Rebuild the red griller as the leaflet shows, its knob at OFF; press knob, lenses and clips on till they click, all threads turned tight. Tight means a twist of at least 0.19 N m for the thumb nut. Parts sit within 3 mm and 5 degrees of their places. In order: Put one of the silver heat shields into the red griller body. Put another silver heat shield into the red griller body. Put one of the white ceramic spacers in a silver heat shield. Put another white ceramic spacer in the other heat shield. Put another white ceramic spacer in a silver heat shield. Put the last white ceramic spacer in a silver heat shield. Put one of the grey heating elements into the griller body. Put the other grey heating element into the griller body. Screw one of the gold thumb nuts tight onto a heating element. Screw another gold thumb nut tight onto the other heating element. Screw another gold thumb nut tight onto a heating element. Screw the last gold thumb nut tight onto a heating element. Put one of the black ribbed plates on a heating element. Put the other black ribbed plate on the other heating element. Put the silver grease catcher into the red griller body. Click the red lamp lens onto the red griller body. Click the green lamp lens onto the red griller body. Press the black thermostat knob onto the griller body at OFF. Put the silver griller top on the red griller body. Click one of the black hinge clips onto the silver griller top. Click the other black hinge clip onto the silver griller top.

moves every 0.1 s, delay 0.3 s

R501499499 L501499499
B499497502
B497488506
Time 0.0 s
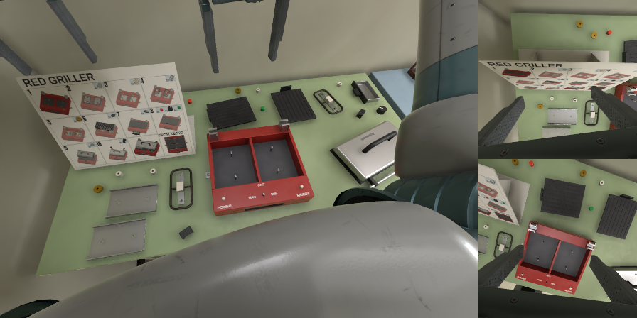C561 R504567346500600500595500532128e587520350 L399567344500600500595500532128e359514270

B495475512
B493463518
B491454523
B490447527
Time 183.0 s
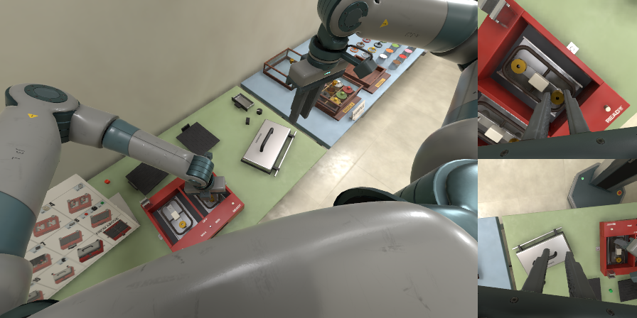C561 R544603336500600500413500451030e627550331 L474683300500600500600500494025e402571310

L500500499501562500500
L500500499501561500500
L500500499500560500500e527480507
L500500499500559500500e516491503
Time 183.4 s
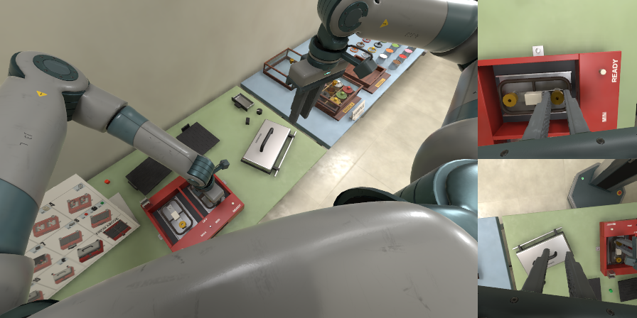C561 R544603336500600500413500451030e627550331 L473683300500600500567500426025e412559315

L500500499501559500500e506498501
L500500498501559500500e502502500
L501500498501558500500e497502500
L501500498500558500500e501501500
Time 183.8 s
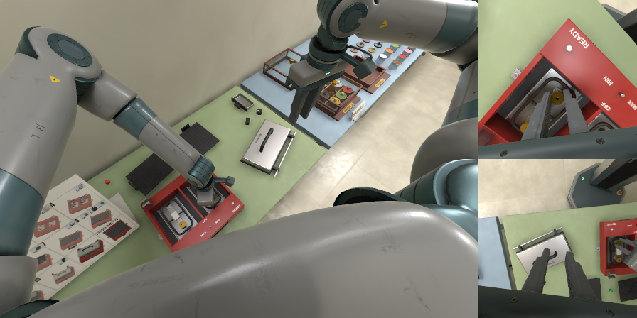C561 R544603336500600500413499451030e627551331 L473684300500600500498500400025e421552318

L501500498500558500500e502498501
L500500498500558500500e501500500
L500500498500558500500e498500500
L500500498500558500500e499500500
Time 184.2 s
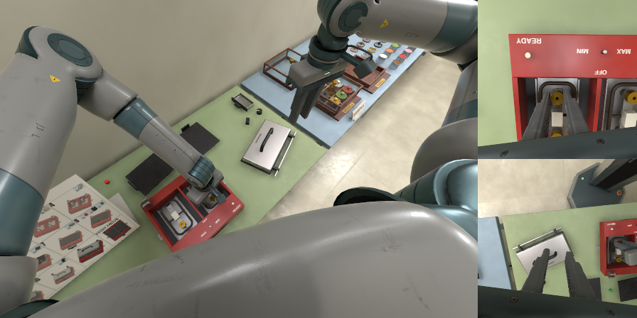C561 R544603336500600500413499451030e627551331 L473684300500600500432500427025e422552318

L500500498500558500500e503498501
L500500498500558500500e501500500
L500500498500558500500e498500500
L500500498500558500500e497503499
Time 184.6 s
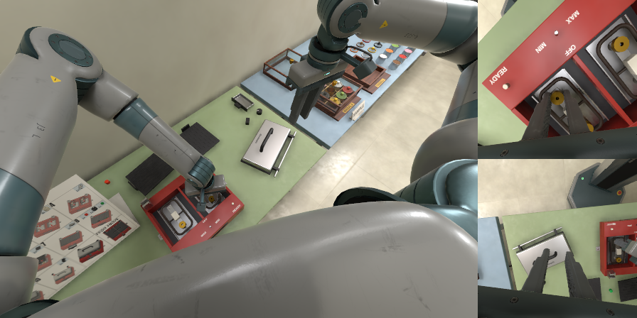C561 R544603335500600500413499451030e627550331 L473684300500600500400500492025e422552318

L500500498500558500500e504498501
L500500498500558500500e506498501
L500500498500552500500e500501500
L500499498500534500500
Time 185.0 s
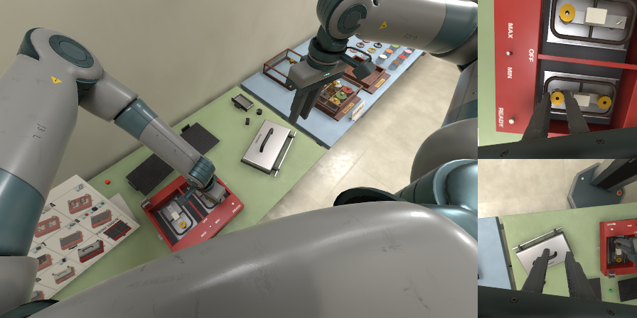C561 R544604335500600500413499451030e627551331 L473684300500600500420500561025e422552318

hold
hold
hold
L500500498500500500510
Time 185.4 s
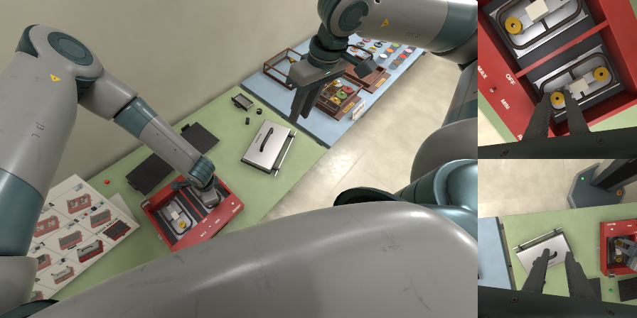C561 R544603335499600500413499451030e627550331 L473683300500600500465500594024e422551318

L500500498500500500505
hold
hold
hold
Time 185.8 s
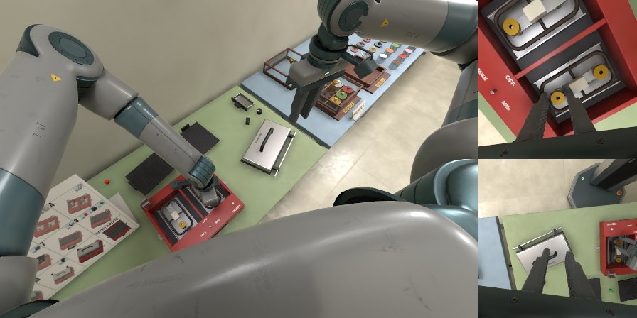C561 R544603335500600500413499451030e627550331 L474684300500600500466500594033e423551318

L500499499501484499500e471523492
L499499499501461499500e452539485
L497499499500443500500e449546481
L497499499500436500500
L499500499500435500500
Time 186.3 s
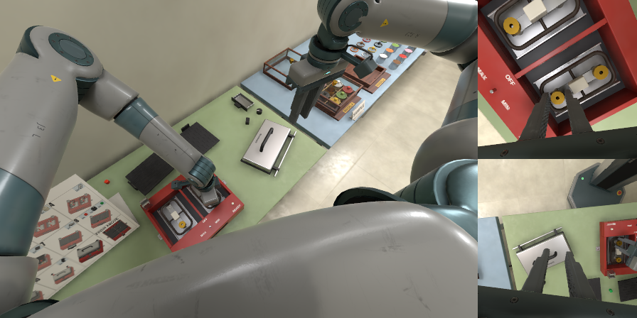C561 R544603336499600500413499451030e627550331 L474684300500600500462500592030e420553318

L501500499500435500500
L500500499500435500500
L499500499501434500500
L498500499501434500500
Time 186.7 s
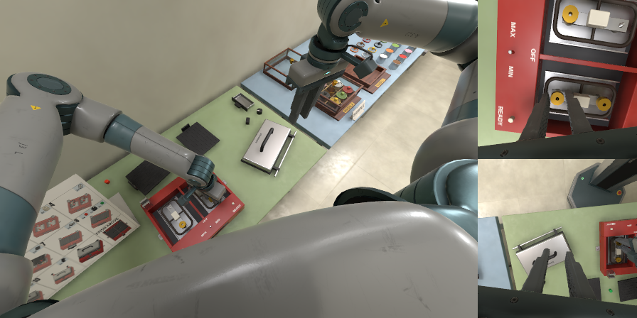C561 R544603336500600500413500451030e627550331 L474683300500600500409500541030e405569311

L499499499501434500500
L499499499500435500500
L500499499500435500500
L499500499500435500500
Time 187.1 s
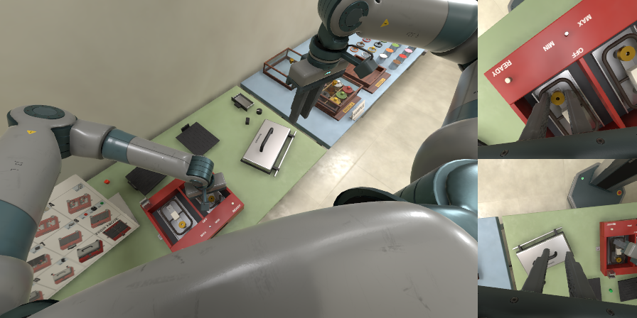C561 R544603336499600500413499451030e627550331 L473684300500600500408500460030e396582304

L500500499501435500500
L499500499501434500500e495531477
L499500498500434500500
L499500499500434500500
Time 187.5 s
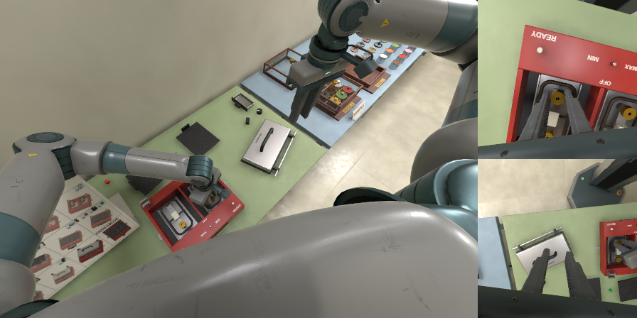C561 R544603336499600500413499451030e627550331 L474683300500600500467500406030e392594296

L499500499500435500500
L500500499501435500500
L500500499501435500500e504530475
L499500498500435500500
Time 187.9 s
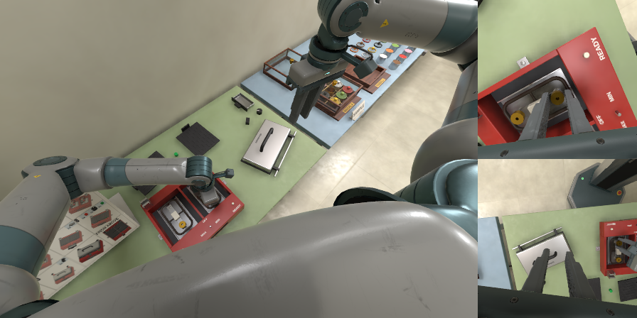C561 R544603336499600500413499451030e627550331 L473684300500600500548500412030e390606287

L499499499500434500500
L499499499500434500500
L499499499501435500500e513529473
L499500498501451500500
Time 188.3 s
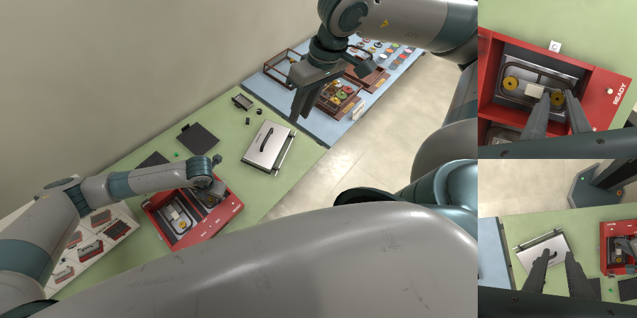C561 R544603336499600500413499451030e627550331 L474684300500600500597500476030e392617277

L499500499501474500500
hold
L500499499500499500486
L500499499500500500500
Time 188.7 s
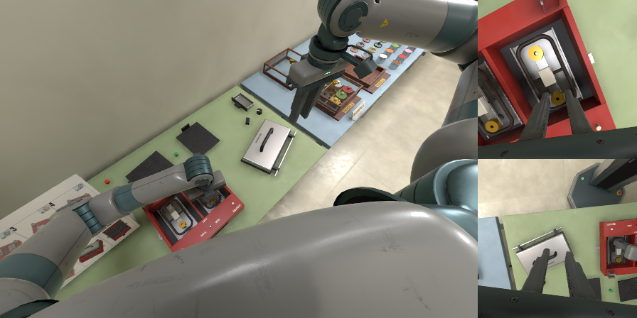C561 R544603336499600500413499451030e627550331 L473684300500600500586500551030e396628268

hold
hold
L499499498500501500492
L500499498500516500500
